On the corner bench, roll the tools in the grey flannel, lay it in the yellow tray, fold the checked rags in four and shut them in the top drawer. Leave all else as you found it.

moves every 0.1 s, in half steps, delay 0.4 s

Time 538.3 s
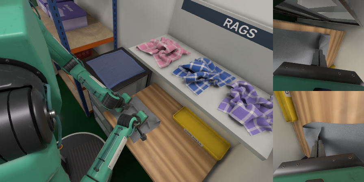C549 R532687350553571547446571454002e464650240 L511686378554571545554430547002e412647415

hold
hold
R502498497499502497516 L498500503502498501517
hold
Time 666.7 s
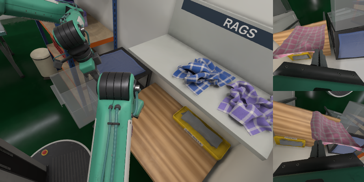C549 R504611317514594531409500541002e491595214 L473610355533594509473500596003e424580434

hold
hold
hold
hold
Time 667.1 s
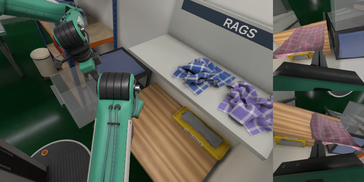C549 R504611317514594531409500541002e491595214 L473610355533594509473500596003e424580434

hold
R504510502 L504510502
R511524505501500498500 L511524505501500498500
R518536508503500499500 L518538508e489504506
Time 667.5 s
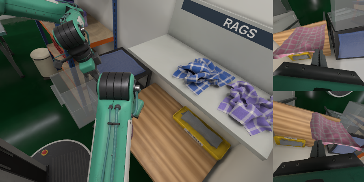C549 R504611317514594531409500541002e491595214 L473610355533594509473500596003e424580434

R522542510503500499500 L522542510502500496500
R527542512503500497500 L527542514
R530540517503500497500 L530540517500500496500
R532536521505500498500 L532536523501500494500
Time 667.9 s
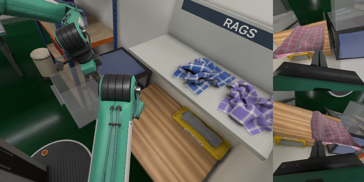C549 R504612317514594531409500541002e490596214 L473612355533594509473500596003e424581435

R533534523505500498500 L533534525
R535532524503500497500 L534532526501502494500
R534532526503500497500 L535532524
R534530526505500498500 L534532526502500495500
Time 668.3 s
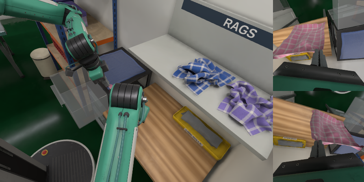C549 R511622320515593533409500541002e488598214 L480622358535593510472500596003e421583435

R535530524506500496500 L534530526502498495500
R535532524506500496500 L534532526501500494500
R534532526 L534532526501500494500e497500503
R533532525503500497500 L532534527
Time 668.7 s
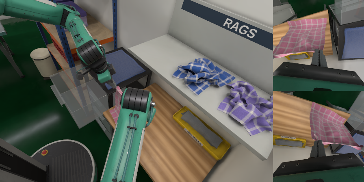C549 R518630325516592536409500541002e488600217 L487629364538592511473500596003e418584437

R532532527503500497500 L533532525502500496500
R533534525505500498500 L531534524502500496500
R532534527505500498500 L530534526502500495500
R530534526503500497500 L530534526
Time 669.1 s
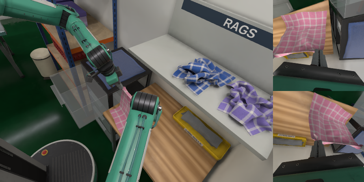C549 R526637331517590539409500541002e488602222 L495636369541590512473500596003e416585437

R528534525503500497500 L530534526500500496500
R530536526503500497500 L530536526500500496500
R530536526503500497500 L529536528502500496500
R530534526503500497500 L530534526502502496500e508504492
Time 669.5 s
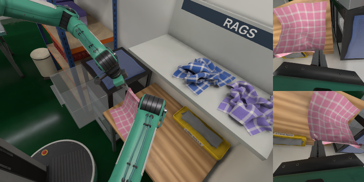C549 R533645336518589542409499541002e488604227 L502644375544589513472500596003e416587436

R528532525505500498500 L528534525502500496500e508502492
R522526519 L522526520502500496500
R516518514 L514518513
L507508505501500498500
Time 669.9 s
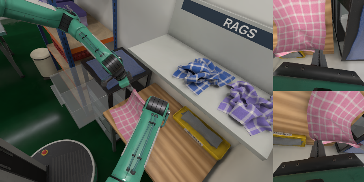C549 R540653342519588544409500541002e487606234 L509652381546588513472500596003e416589435

hold
R499496497
hold
hold
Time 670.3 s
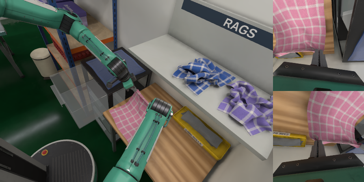C549 R545659347520587546409500541002e487606240 L514658385547587514473500596003e417589434

hold
hold
R500498500
hold
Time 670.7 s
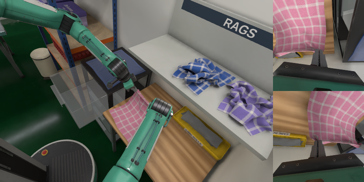C549 R545659347520587546409500541002e487606241 L515658385548587514473500596003e417589434

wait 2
R491508496500502500500 L493508497
R484520491497502501500 L489520495
R476530485496502500500 L482532490
R469532480495502502500 L479534489
R463530475495504502500 L470528483
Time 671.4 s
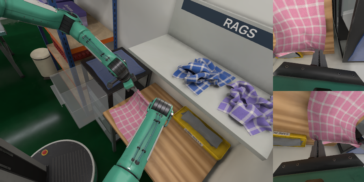C549 R546659347520587546409500541002e488606241 L515658386548587514473500596003e417589434

R460520472494504504500e490508478 L464520478
R456516470494504504500e490506474 L461514474
R457514468494504504500 L459514473
R456516470495504502500 L461516474
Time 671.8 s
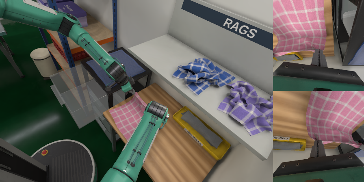C549 R542664345520588544409500542002e485609239 L512663384548587514473500596003e415593432

R458520471495504502500 L460522476e491512496
R458522471495502502500 L463522475499500502500
R460526472495502502500 L463524475
R462528472495504502500 L465528476
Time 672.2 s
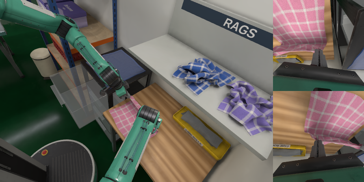C549 R534668340520590539411500545002e482611233 L505668380548587514473500596003e412596432

R464530473497504503500 L467530477499500502500
R465532476497504503500 L468532479
R468536477497506503500 L471534481
R470540478495506502500 L471536481499500502500
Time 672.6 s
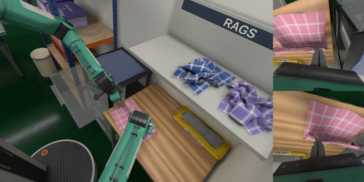C549 R525673333519592535412500547002e478613228 L497673374547587514472500596003e409599431

R472538479497506503500 L476536481
R477532483497504501500 L480530485e500510489
R483522488 L485520489e503506493
R492510494498502499500 L492508494e502502496
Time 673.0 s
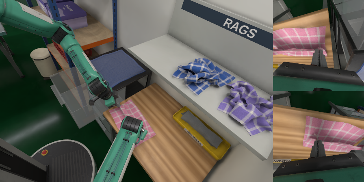C549 R518680328518593532413500550002e474616225 L491679370546588513472500596003e406603428

L496502498499500502500e501502498
R498498499
hold
L496498498
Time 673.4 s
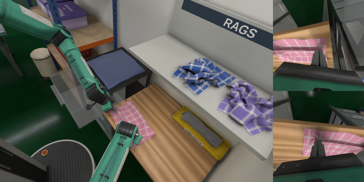C549 R513687325518594530415500553002e470618223 L487687367546588513472500596003e405606426

R496500494 L493500495
R491500490 L488500493
R489500486 L483500488
R488500484 L482502486
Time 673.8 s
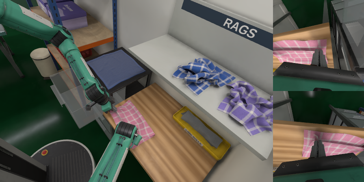C549 R513688324518594529415500553002e470619223 L486687367545588513472500596003e405606426

R488504484 L482506486
R489508484 L484508486
R492508488 L485508489
R495506491500500500500 L490506493
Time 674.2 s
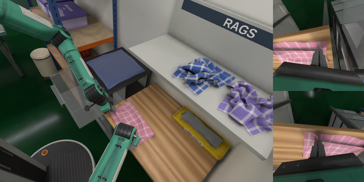C549 R512688323518594529415500553002e469619221 L485687365545588513472500596003e404607426

L493502497
hold
hold
hold
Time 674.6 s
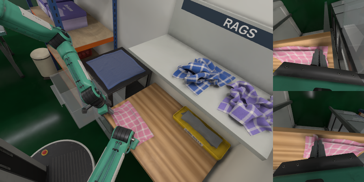C549 R510690320518594529415500553002e467619219 L482689362545588513472500596003e403609424

R502498495500500500514 L498498504502500501514
R507498494500500500530 L497496507502500501530
R510496493 L497494507
R510490493 L497490507
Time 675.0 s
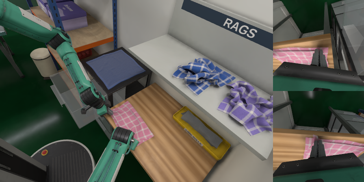C549 R509690320518594529415500553002e467619218 L481690362545588513473500596003e402609424

R505474493 L498476505
R500456500 L499458502e506482516
R493436506497506501500 L502442496498500505500e519474517
R488428508497512503500 L505434493497500512500
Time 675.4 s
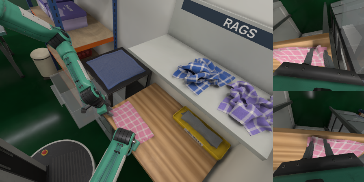C549 R511690319518594529415500553032e468618218 L481689363545588513473500596033e402609425

R484438511497512503500 L508442492496500514500
R488456508497510503500 L505458493497500512500
R493476506497506501500 L500478496497500507500
hold
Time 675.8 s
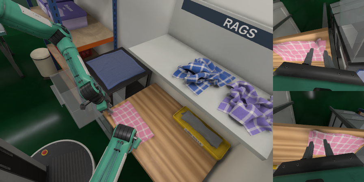C549 R511680319518594528417500556032e469617216 L481680363543590512473500596033e403605428

hold
hold
L498498499
R498498499
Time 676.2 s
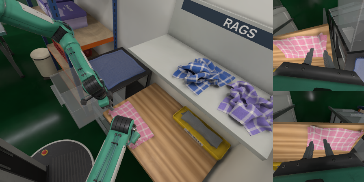C549 R510673320518595525420500560032e470616218 L482673363536593510473500596033e407602429

Re509500500 Le505502502
Re511506500 Le507506503
Re509512500 Le507512505
R498496499e506518501 L500496500e505514504
Re509520500 Le507518505
Re509524500 Le506520507
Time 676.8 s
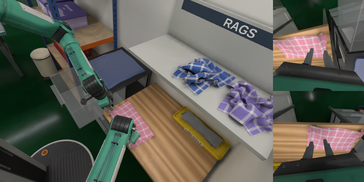C549 R509672320519595525420500560032e471616218 L482673363536593510473500596033e407602429

Re511526500 Le506522507
Re511530500 Le508526508
Re513532501 Le508528508
Re513534501 Le509528508
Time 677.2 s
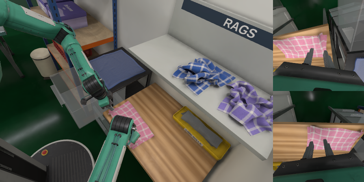C549 R509672320519595525420500560032e472620217 L482672362536593510473500596033e408605431

Re514532504 Le510528507
Re514532504 Le508528506
Re514532504 Le508528506
Re514532504 Le510528507
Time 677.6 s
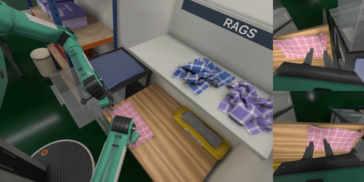C549 R509672320519595525420500560032e474626217 L482672363536593510473500596033e409610432

Re515532505 Le511528505
R498498499e515532506 Le511528505
Re513534506 Le511528505
Re515532506 Le511528505
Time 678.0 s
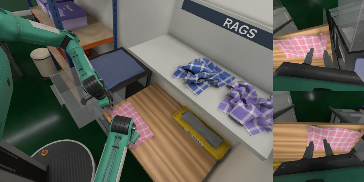C549 R509672320519595525420500560032e477632217 L482672362536593510473500596033e410616434

Re515532506 Le512528503
R498500499e514530508 Le512526503
Re512524507 L498500499e510522502
Re510518507 Le508516501
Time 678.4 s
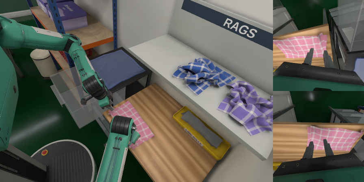C549 R509672320518595525420500560032e480639217 L482672362536593510473500596033e412622435

Re507514505 Le506512501
L498500499
Re503508503 Le504508500
hold
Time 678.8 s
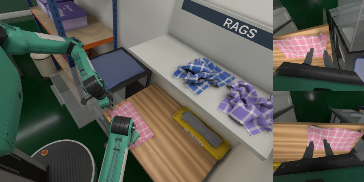C549 R509672320519595525420500560032e482645219 L482672363536593510473500596033e414627436

hold
hold
hold
L501500503503510503500
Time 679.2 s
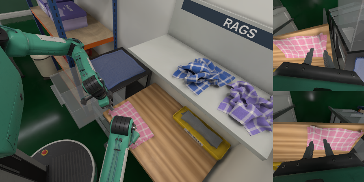C549 R509673320519595525420500560032e483648219 L482673362536593510473500596033e415629436

L507498505505518504500
L510496507506528507500
L510496507508534508500
L512496507509536510500
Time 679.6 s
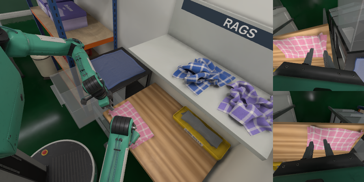C549 R509672320519595525420500560032e483648219 L482673362536593510473500596033e415630436

L513496510509536510500
L513496510509538510500
L511496509509538510500
L511494509509536510500
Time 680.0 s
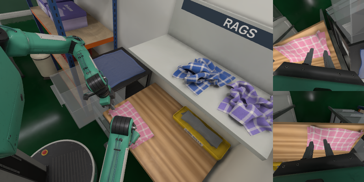C549 R509672320518595525420500560032e483648219 L484672364534594508491495599033e416626438

L511494509509536508500
L513494510509536508500
L512496507509536510500e519474502
L511496509509536510500
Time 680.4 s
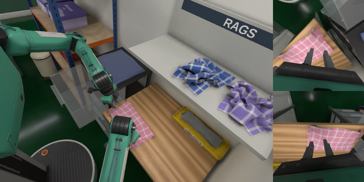C549 R509672320519595525420500560032e483648219 L487672366527596505522488597033e419621439

L511496509509538510500
L511498509509538510500
L511498509509536508500
L510498511509536508500
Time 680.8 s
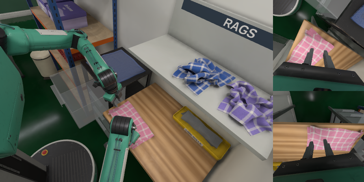C549 R509673320519595525420500560032e483648219 L490671368523597505544485589033e422616440

L510498511509536510497
L510500511509536510500
L509502510509536510500
L509500510506538507500
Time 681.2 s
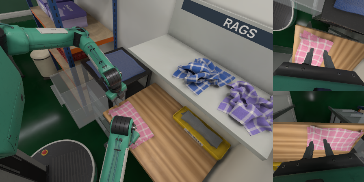C549 R509672320519595525420500560032e484648219 L493671370517598506570484570033e425612439

L509500510504538506500
L509502510502538505500
L509504508502538505500e507486499
L509504508501538503500e507486499
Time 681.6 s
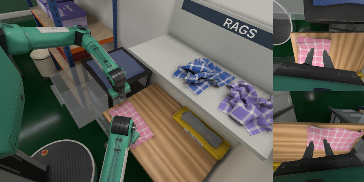C549 R509672320518595525420500560032e484648219 L495671373511599508587486548030e428609438

L510504507501538503500
L509506508498538504500
L509506508498538504500
L507506510500538504500
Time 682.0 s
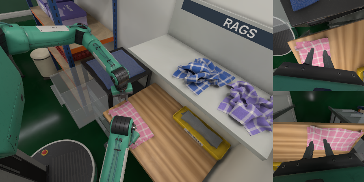C549 R509672320518595525420500560032e483648219 L498672375509599507597489522030e429606438

R497498501 L506506507500538504500
R493500506500506500500 L508508508500538504500
R485500513499514502500 L507510510500538504500
R480500522497520503500 L505510509498540504500
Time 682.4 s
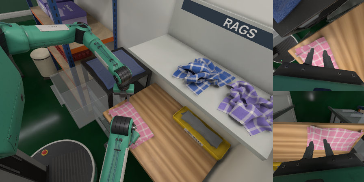C549 R509672320518595525420500560032e484648219 L500674377508600504600492494030e430605439

R475500528497522503497 L507508510499540502500
R470502535497522501500 L507508510501538503500
R468504538497520501500 L506508507500538504500
R465506546498516504500 L506510507500538504500
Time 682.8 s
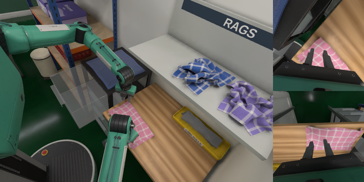C549 R508673321519595524423499564032e483649221 L501675378506600503595495470030e430604438

R462506551500510504500 L507510510500538504500e510496493
R458508556500508504500 L507508510500538504500e509492495
R460510557501508503500 L506506507498538504500
R458510556499508502500 L504506506499530502500
